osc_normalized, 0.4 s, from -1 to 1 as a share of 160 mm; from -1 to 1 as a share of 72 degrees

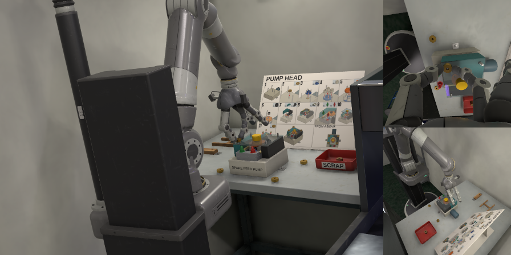R 546 43 129, -1 0 -100, 94 -34 -1, 18, tips 0 -20 175, 30 126 156, 0 21 176, -30 126 155. Camera -987 -660 597, 84 48 -24, 46 -87 -16

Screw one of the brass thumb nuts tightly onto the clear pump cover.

[-0.001, 0.000, -0.005, 0.001, 0.001, -0.609, 0.98, 0.000, 0.000, 0.000, 0.000, 0.000, 0.000, 0.000, 0.000, 0.000, 0.000, 0.000, 0.000]
